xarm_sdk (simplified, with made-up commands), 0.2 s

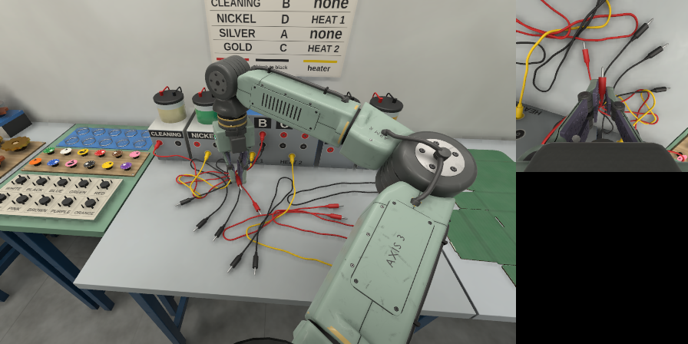R 692 88 886, -3 -1 -100, -38 93 0, 10. Base. Camera 240 6 1300, 75 5 -66, 6 -100 0
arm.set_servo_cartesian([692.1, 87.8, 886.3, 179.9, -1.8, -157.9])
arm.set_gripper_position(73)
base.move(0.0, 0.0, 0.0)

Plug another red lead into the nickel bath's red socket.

arm.set_servo_cartesian([692.2, 91.3, 887.3, 180.5, -1.5, -184.9])
arm.set_gripper_position(0)
base.move(0.1, 0.0, 0.0)
